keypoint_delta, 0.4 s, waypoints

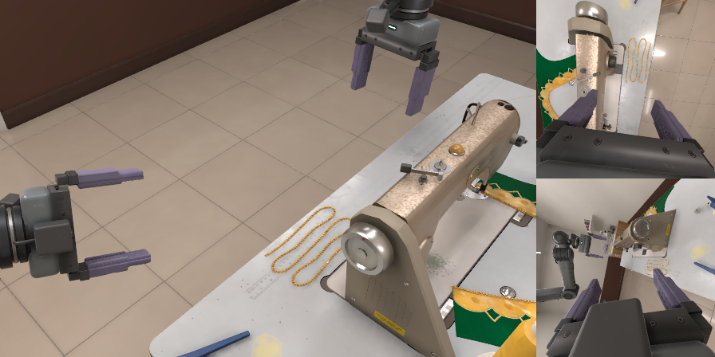R -167 440 438, 89 21 42, 3 87 -50, 94. L 178 409 672, -8 99 -9, -68 1 73, 94. Base. Camera 1485, -1 65 76, 100 1 0

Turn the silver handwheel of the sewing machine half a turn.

R500500500 L500500500 B498491521
